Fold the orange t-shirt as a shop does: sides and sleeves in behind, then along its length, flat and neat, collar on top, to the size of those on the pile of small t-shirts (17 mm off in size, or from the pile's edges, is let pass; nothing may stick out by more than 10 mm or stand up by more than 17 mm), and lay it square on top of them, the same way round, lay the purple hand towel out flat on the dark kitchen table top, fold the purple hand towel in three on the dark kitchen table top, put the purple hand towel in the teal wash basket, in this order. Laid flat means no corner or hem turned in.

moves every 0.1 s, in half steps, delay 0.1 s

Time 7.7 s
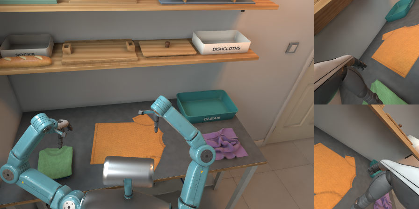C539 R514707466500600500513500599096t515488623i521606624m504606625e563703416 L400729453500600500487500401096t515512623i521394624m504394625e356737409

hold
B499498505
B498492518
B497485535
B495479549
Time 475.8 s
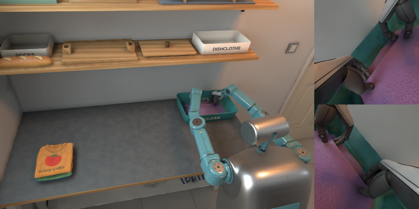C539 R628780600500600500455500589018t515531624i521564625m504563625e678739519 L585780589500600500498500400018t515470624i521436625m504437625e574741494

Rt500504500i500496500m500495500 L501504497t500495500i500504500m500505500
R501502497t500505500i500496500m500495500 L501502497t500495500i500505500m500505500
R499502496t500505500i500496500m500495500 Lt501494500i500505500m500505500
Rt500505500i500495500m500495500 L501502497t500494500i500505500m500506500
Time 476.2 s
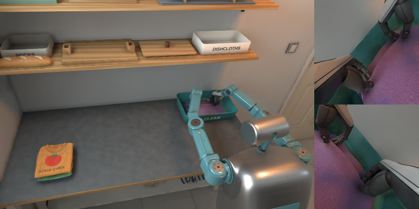C539 R628781599500600500455500589008t515535625i521560625m504557626e682740520 L585781589500600500498500400007t515465625i521441626m504444626e573741494

R501502497t500506500i500495500m500494500 Lt500493500i500506500m500506500
R500502496t500507499i500494499m500493499 L501502497t501491499i500507499m500507499
Rt500509499i500493500m501492499 L501504497t501496499i500508499m500508499
R499504498t500504499i500493500 L500504496t501493498i500506499m500504498
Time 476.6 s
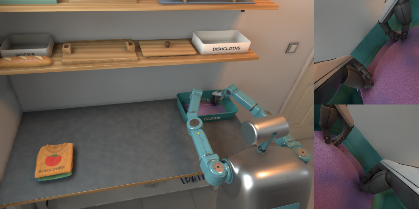C539 R628780599500600500455500589003t515537626i521557626m503554627e683741521 L585780588500600500498500400003t514464626i521444627m504446627e571741494

R499504496i500491498m501497498 Lt501485496i499509497m500506497
R501504497t500511497m500495497 Lt502477493i499513495m501508496
Rt501519494i499490496m500493496 Lt503472490i498515493m501510494
Rt502525491i498486494m500490495 L500504500m501511494
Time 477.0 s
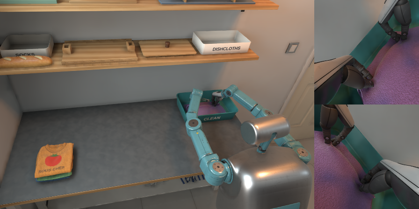C539 R628780598500600500455500589002t515536626i522553627m504552627e685741521 L585780588500600500498500400002t514464626i522447626m504447628e570742493

Rt502526490i497485493
hold
hold
hold
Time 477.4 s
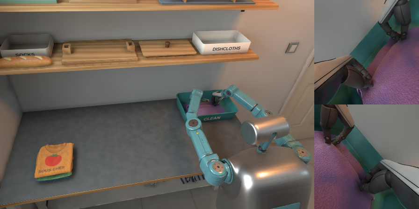C539 R628781598500600500455500589001t513537626i518554626m502552627e685741521 L585780587500600500498500400001t513463626i519447626m504447627e570742493

hold
hold
R501496502502500499500 L498498501503500501500
R501488502504500500500 L498490501
R501484502504500500500 L498486501504498500500
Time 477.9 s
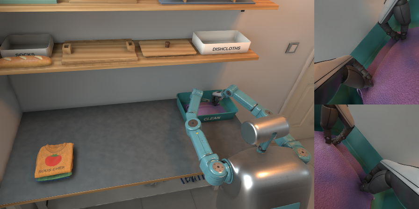C539 R628779598500600501455499589001t513537626i518554626m502552627e686741521 L585780588500600501498501400001t513463626i519447626m504447627e569742493

R500482500504500500500i502484494 L500482500504498500500
R500480500507500502500 L499482498505500502500
R500480500507500502500 L500480500507500502500
R498478501507500502500 L501478502507500502500
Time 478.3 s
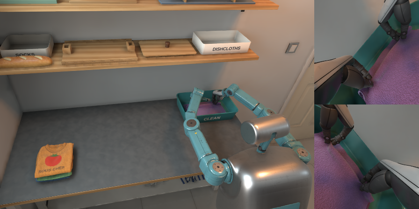C539 R628776598499600505455495589001t515537626i522553626m502552627e688740522 L585776588499600504499504400001t513463626i519447626m504447627e567741492

R499476503507500502500 L500474504507500502500
R500474506507500502500 L500474506507500502500
R498476507507500502500 L498476507507500502500
R495486510507500502500 L497486510507500502500
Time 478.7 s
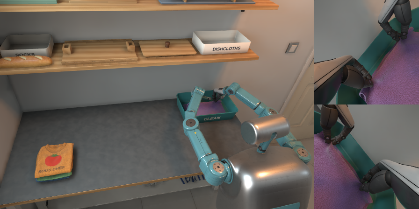C539 R627770599498599511455489589001t515537626i523553626m502552627e690738522 L585770589497599510499510401001t513463626i519447626m504447627e565739492

R497496514507500502500 L497496514507500502500
R495506517507500502500 L496506518507500502500
R496512518507500502500 L496512518507500502500
R498514518 L495514517506500500500
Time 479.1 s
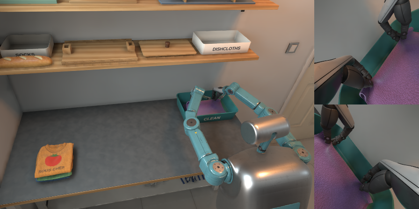C539 R627771603496599516455484588001t515537626i523553626m502552627e688739522 L584771593496599515499515401001t513463626i519447626m504447628e567740492

R497514514504500500500 L497516514504500500500
R495516510 L498516511504500500500
R499518509 L499516509
R500520506503500501500 L498518505
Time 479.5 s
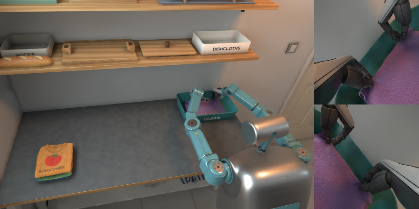C539 R626773605496598518455483588001t515537626i523553626m502552627e686740521 L584774595496598518499518402001t513463626i519447626m504447628e568741493

R500520504 L500520504
R499518503 L500520504503500501500
R499516503 L499518503
R500512500
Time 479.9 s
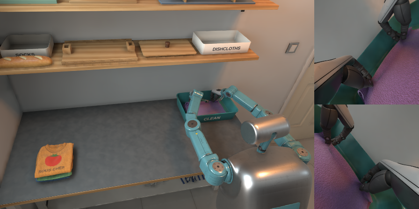C539 R626778606496598519455481587001t515537626i523553626m502552627e686743521 L583778596495598519499519402001t513463626i519447626m504447628e568744493

hold
hold
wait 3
R501500502
R503500501
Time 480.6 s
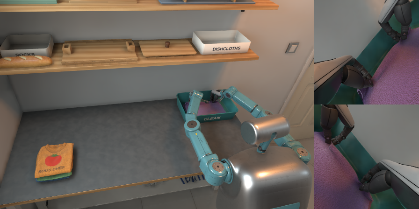C539 R626778606496598519455481587001t515537626i523553626m502552627e686743521 L583778596495598519499519402001t513463626i519447626m504447628e568744493

hold
hold
hold
Rt502522492i497488495m502492496 Lt503477492i501512495m501509495
R500498500t501508496i498500498m502502498 L500498500t503492496i501501498m501499497
